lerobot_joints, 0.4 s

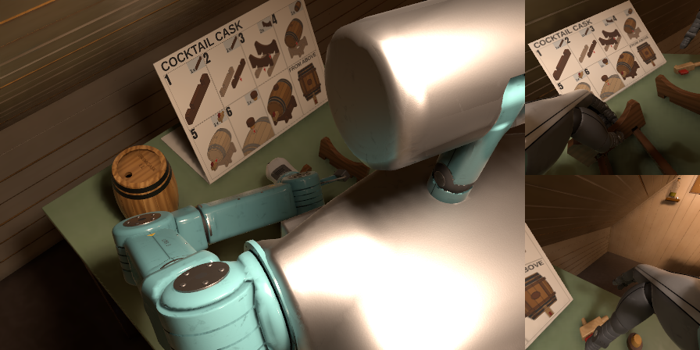R joints 83 48 -112 97 25 -69 156, 570 -316 864, 46 21 -87, 39 -92 -2, 96, tips 15 -12 123, 21 106 124, 4 106 125. L joints 55 12 -95 97 4 -79 115, 435 -48 812, 13 -29 -95, -97 -21 -7, 7, tips 15 -34 123, 21 -57 124, 4 -55 125. Torso joints 336. Base. Camera -124 278 1705, 55 -25 -80, -41 -91 1
{"right_j1.pos": 82.6, "right_j2.pos": 47.5, "right_j3.pos": -112.1, "right_j4.pos": 97.4, "right_j5.pos": 25.2, "right_j6.pos": -68.7, "right_j7.pos": 156.2, "right_grip.pos": 100, "right_thumb_x.pos": 15.0, "right_thumb_y.pos": -12.0, "right_thumb_z.pos": 123.1, "right_index_x.pos": 21.2, "right_index_y.pos": 105.6, "right_index_z.pos": 124.3, "right_middle_x.pos": 4.1, "right_middle_y.pos": 106.3, "right_middle_z.pos": 125.3, "left_j1.pos": 55.1, "left_j2.pos": 11.9, "left_j3.pos": -94.8, "left_j4.pos": 97.5, "left_j5.pos": 3.8, "left_j6.pos": -79.3, "left_j7.pos": 114.8, "left_grip.pos": 7, "left_thumb_x.pos": 15.3, "left_thumb_y.pos": -34.2, "left_thumb_z.pos": 123.4, "left_index_x.pos": 20.8, "left_index_y.pos": -57.3, "left_index_z.pos": 123.8, "left_middle_x.pos": 4.4, "left_middle_y.pos": -55.3, "left_middle_z.pos": 125.4, "t1.pos": 335.7, "forward.pos": 0.0, "left.pos": 0.0, "turn_left.pos": 0.0}

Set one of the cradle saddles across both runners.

{"right_j1.pos": 82.6, "right_j2.pos": 47.5, "right_j3.pos": -112.1, "right_j4.pos": 97.4, "right_j5.pos": 25.2, "right_j6.pos": -68.7, "right_j7.pos": 156.2, "right_grip.pos": 100, "right_thumb_x.pos": 15.0, "right_thumb_y.pos": -12.0, "right_thumb_z.pos": 123.1, "right_index_x.pos": 21.2, "right_index_y.pos": 105.6, "right_index_z.pos": 124.3, "right_middle_x.pos": 4.0, "right_middle_y.pos": 106.3, "right_middle_z.pos": 125.3, "left_j1.pos": 54.1, "left_j2.pos": 11.5, "left_j3.pos": -95.1, "left_j4.pos": 95.6, "left_j5.pos": 2.8, "left_j6.pos": -77.8, "left_j7.pos": 115.1, "left_grip.pos": 0, "left_thumb_x.pos": 15.0, "left_thumb_y.pos": -46.2, "left_thumb_z.pos": 119.5, "left_index_x.pos": 20.1, "left_index_y.pos": -51.5, "left_index_z.pos": 122.1, "left_middle_x.pos": 4.8, "left_middle_y.pos": -49.5, "left_middle_z.pos": 121.9, "t1.pos": 335.7, "forward.pos": 0.0, "left.pos": -0.2, "turn_left.pos": 0.0}
